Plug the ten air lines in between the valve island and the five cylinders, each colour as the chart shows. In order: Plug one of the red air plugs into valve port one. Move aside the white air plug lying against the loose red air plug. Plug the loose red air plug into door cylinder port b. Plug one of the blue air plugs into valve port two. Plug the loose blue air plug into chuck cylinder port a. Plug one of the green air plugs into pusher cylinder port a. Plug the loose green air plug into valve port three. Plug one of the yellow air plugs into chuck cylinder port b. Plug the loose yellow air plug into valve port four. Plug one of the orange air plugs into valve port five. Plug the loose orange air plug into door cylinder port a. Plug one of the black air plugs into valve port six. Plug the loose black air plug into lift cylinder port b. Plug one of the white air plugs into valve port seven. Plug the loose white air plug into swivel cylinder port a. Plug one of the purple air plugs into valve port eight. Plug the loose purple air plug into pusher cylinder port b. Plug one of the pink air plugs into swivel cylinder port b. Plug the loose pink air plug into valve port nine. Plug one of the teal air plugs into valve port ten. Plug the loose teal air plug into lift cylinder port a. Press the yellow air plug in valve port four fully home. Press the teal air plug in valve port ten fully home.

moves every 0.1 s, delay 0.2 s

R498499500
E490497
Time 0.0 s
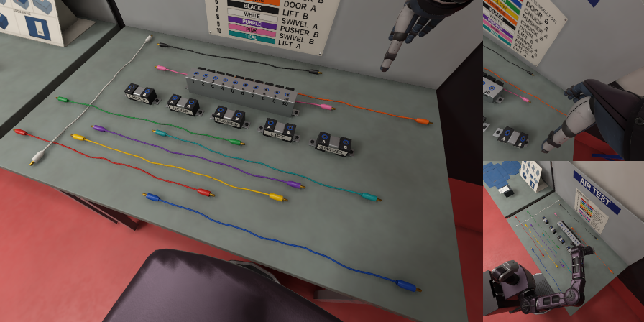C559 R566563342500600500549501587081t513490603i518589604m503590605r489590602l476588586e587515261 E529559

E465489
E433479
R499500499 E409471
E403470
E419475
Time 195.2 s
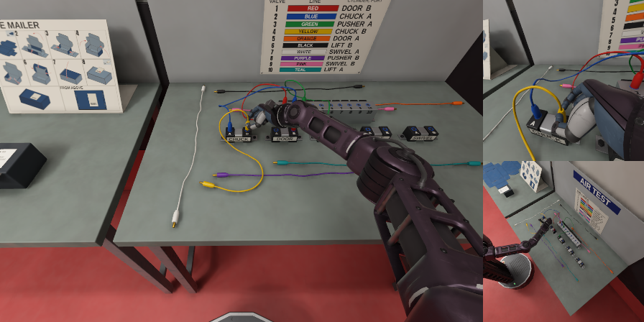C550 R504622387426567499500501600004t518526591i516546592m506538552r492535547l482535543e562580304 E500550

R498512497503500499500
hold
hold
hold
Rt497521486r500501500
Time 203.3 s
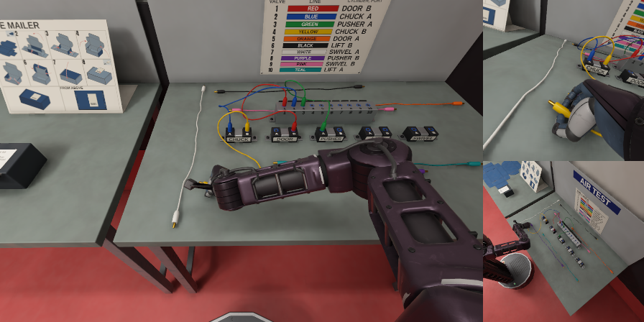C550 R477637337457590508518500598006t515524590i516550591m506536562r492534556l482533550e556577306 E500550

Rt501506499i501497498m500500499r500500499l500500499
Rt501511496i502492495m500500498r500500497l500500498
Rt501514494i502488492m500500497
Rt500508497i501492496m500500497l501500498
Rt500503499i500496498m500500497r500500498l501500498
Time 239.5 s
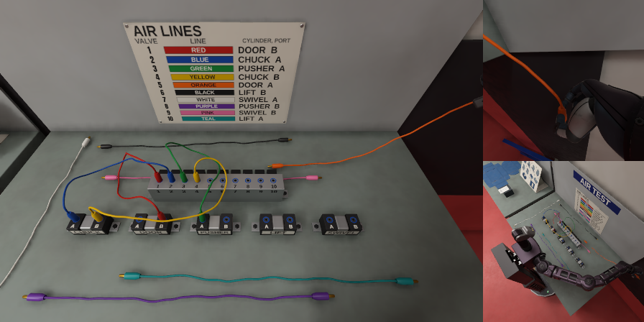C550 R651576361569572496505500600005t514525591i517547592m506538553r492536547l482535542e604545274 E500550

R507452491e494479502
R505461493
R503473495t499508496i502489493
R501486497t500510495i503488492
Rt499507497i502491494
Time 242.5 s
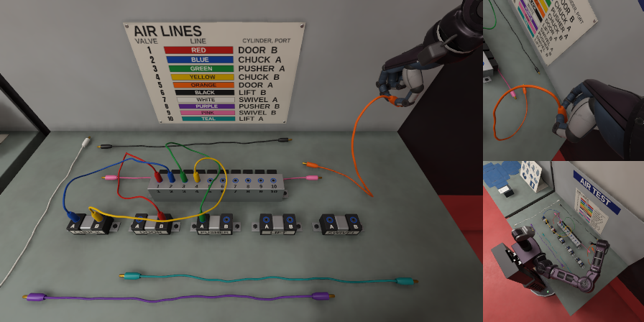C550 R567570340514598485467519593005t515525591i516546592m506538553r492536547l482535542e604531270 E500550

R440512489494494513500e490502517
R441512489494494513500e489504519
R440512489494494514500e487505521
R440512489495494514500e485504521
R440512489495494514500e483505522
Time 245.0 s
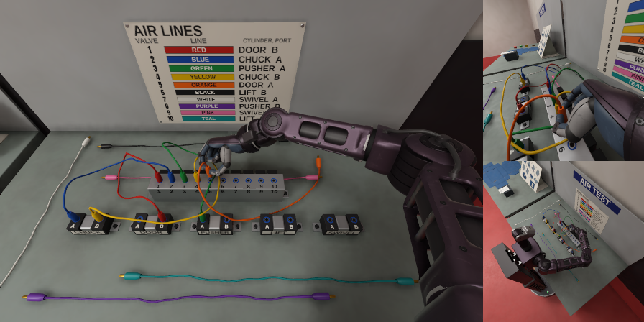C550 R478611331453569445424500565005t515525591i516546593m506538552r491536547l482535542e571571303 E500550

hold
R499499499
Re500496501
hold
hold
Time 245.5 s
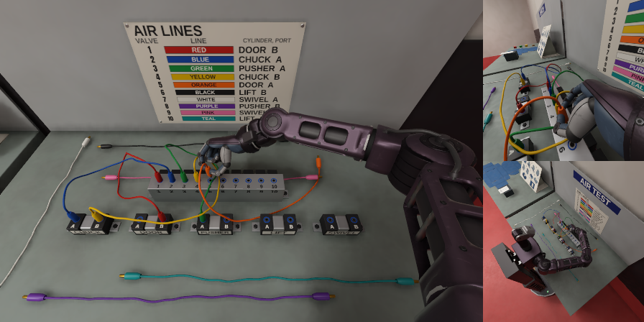C550 R478611331453569445424500565004t514525591i516546593m506538553r491536546l482535542e571571303 E500550

hold
R499501499496500502500
R499503499493500505500
R499505499492500506500
R499506499493500505500
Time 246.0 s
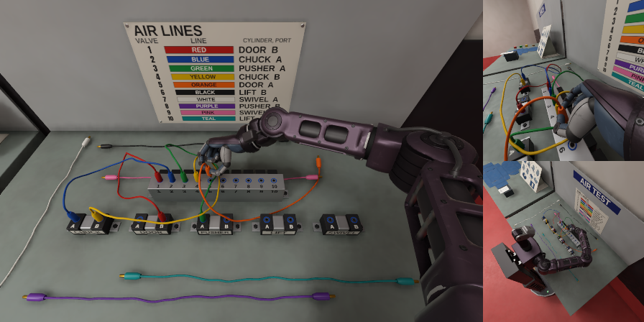C550 R478611331452568444424500565004t514525591i516546593m506538553r491536546l482535542e571571303 E500550

R499506499
R499506499498500501500
R499507499
R499506499
hold
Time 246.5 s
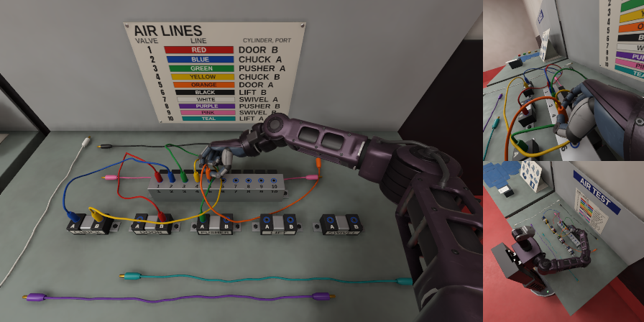C550 R478614330448558438424502565004t514525591i516546593m506538553r491536546l482535542e569578301 E500550

Rt501511495i502487492
Rt501513494i502486491
Rt502515493i503484490
Rt502517492i503483488
Rt502518490i504482486
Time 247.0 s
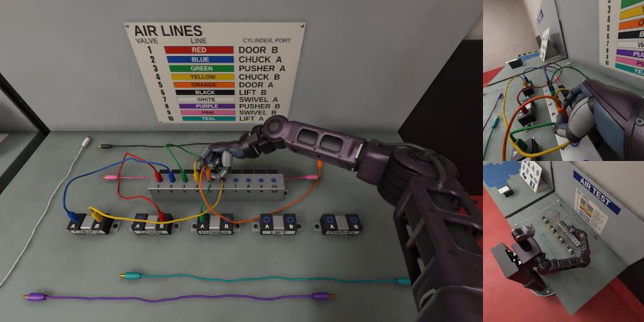C550 R478614331448558438424501565004t514525591i516546593m506538553r491536546l482535542e569578302 E500550

R500502499t502519490i504481486
R501502499502500501500t503523486i505478482
R502503499504500504500t503524485i505477480
R503505499505500506500
R503508500505500506500
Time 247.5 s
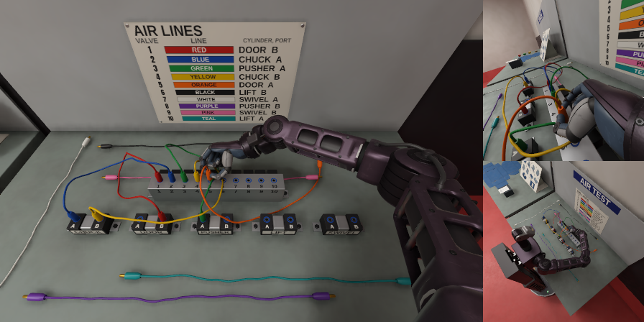C550 R478614331447559439424499565004t514526591i516546593m506538553r491536546l482535542e570579301 E500550

R502510500504500504500
R501513501502500502500
R501514501501500501500
R501514501501500501500
hold
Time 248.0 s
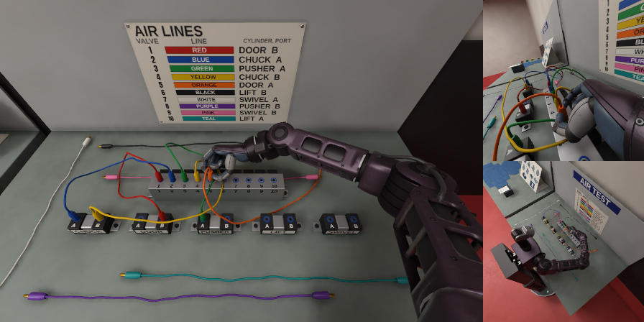C550 R479616331442558442424489564003t516526590i516547593m506538553r491536546l482535542e571584299 E500550

R501509500
hold
hold
hold
R501505500499500498500
R501502500498500496500
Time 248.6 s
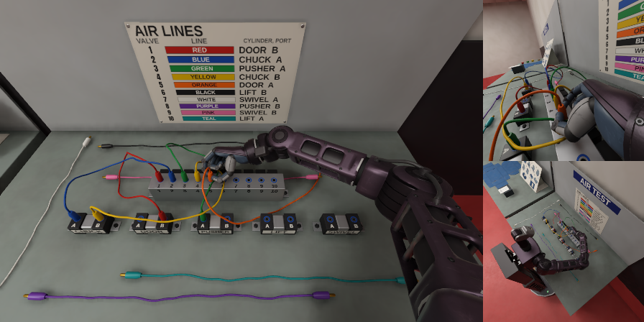C550 R479617331442558443424487564003t518527590i516547593m506538553r491536546l482535542e571585299 E500550

R501498499497500496500
R500496499496501496500
R501496499
Rt502524485i506476479
hold
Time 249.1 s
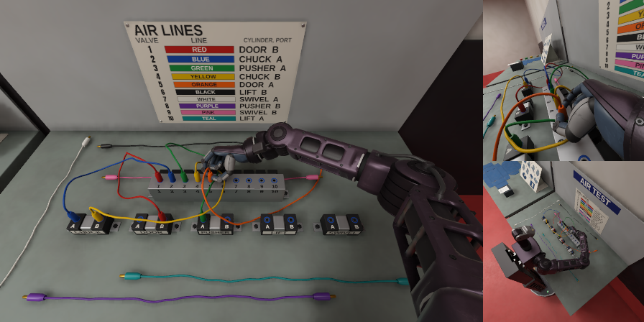C550 R479616330445558441424494565003t515527591i516547593m506538553r491536546l482535542e571582299 E500550

hold
hold
Rt503522486i506478481r500500501l500500501
R500498500t501511493i502490490m500499504r501498502l501498502
Rt500498499i500506497m500498507r501499504l501497504
Rt500493500i498512498m500500505r500499505l501498506
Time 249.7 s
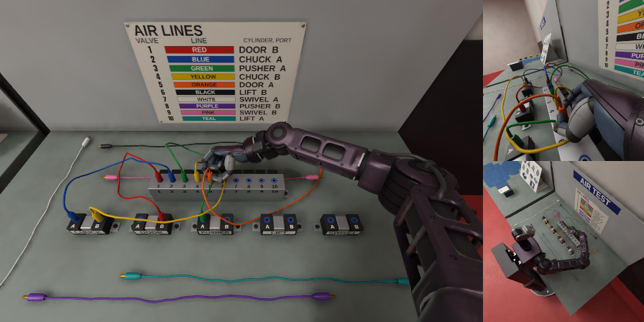C550 R479616330445558441424494565003t515527591i516547593m506537554r491535548l482535543e571582299 E500550

Rt499492501i495512499m499500505r500499505
Ri496510500m499500504
Rt500498500i498506500m500500503r500500502
R499500499r500500502l500500501
R501497501t500501500r500500502
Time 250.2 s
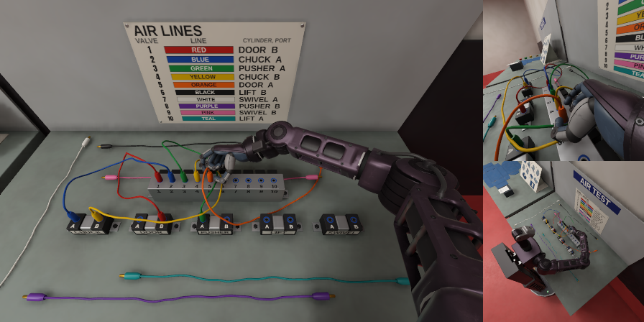C550 R479616331445558441424494565017t514519591i514560591m505536562r492534554l482533549e571582299 E500550

R505492505r500500502e502493502
R509483510500501499500i499500500e505485503
R512472512501502498500i499499500
R513459510502506495500i500498500r500500499
R511448505503511493500i500497500
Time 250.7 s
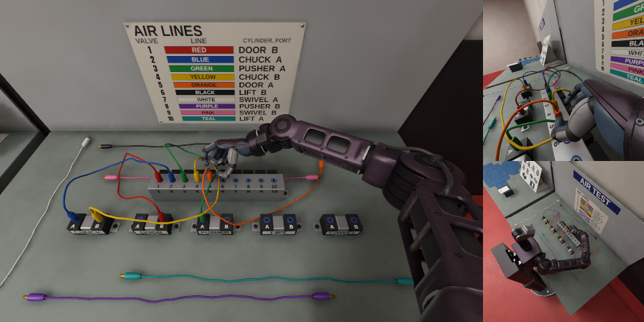C550 R482612333445559441425495566017t514520591i514562591m505537562r492534556l482533550e572579300 E500550

R509446501503513492500e521446498
R506451500503512493500e516446497
R504467500502508495500e510462496
R501484500501504497500e505483497
hold
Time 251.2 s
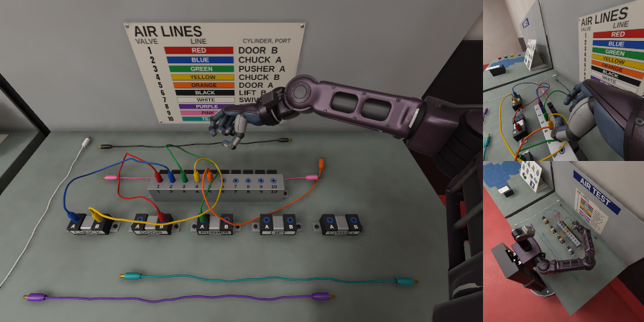C550 R487588336442568455438499578015t514520591i514559591m505537562r492534555l482533550e581554299 E500550

hold
hold
hold
hold
B500496500
B501485500
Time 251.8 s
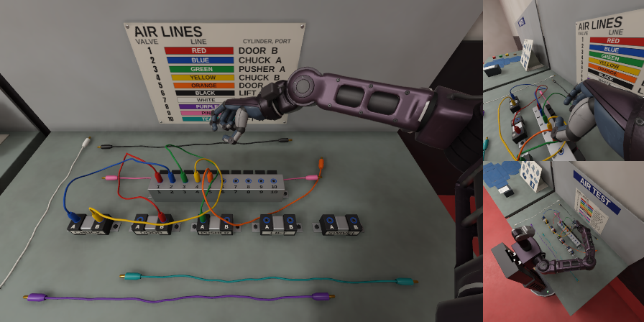C550 R487587336443569456439500579015t514520591i514559591m505537562r492534555l482533550e581554299 E500550

B502472500
B503465501
B502468501
B501480500
hold
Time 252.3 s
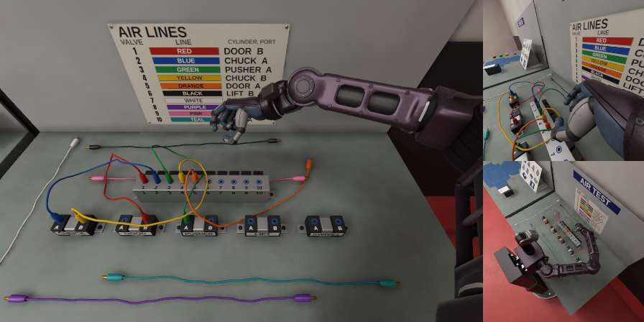C550 R487587336443569455439500579015t514520591i514559591m505537562r492534555l482533550e579554299 E500550

hold
hold
hold
hold
hold
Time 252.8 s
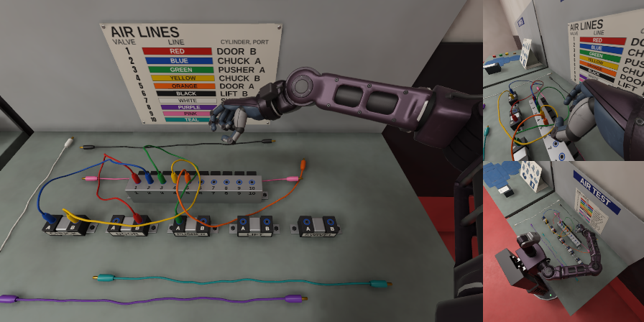C550 R487587336443569456439500579015t514520591i514559591m505537562r492534555l482533550e582554299 E500550

hold
R499500499501500499500
R506499500504499497500
R514498502508497495500
R521498504512496491500
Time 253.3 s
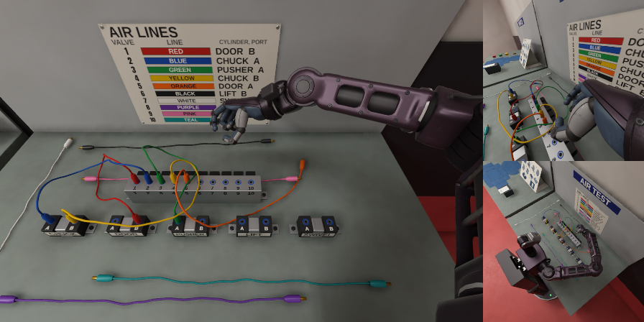C550 R488587336444571457438499579015t514520591i514559591m505537562r492534555l482533550e582553299 E500550

R526498505515495489500
R528498505516494488500
R529498504517494488500
R528498504517494488500
R528498505517494487500e513489488
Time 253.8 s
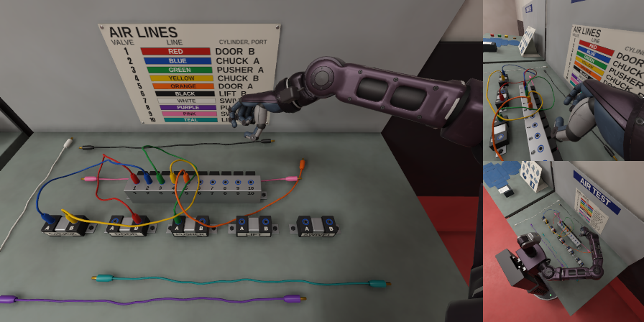C550 R501587340461588472431492572015t514520591i514559591m505537562r492534555l482533550e587549294 E500550

R528498505517494487500e512489488
R529499505517494487500e513492487
R528500504516494488500e514496486
R529499504517494488500e514496485
R528500504517494488500e513496485
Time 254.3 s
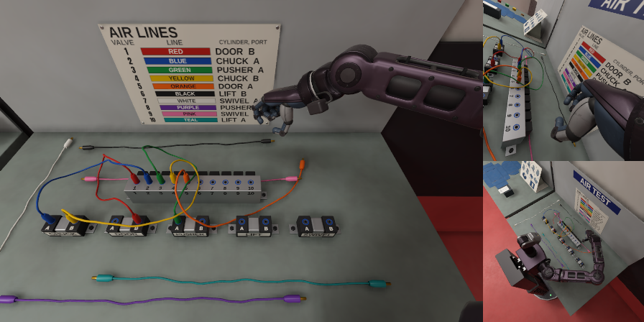C550 R517587343482598497422488561015t514520591i514559591m505537562r492534555l482533550e594545288 E500550

R528501504517494488500
R526505504516494488500
R525509504517494487500
R522516503517494488500
R520523502517495488500
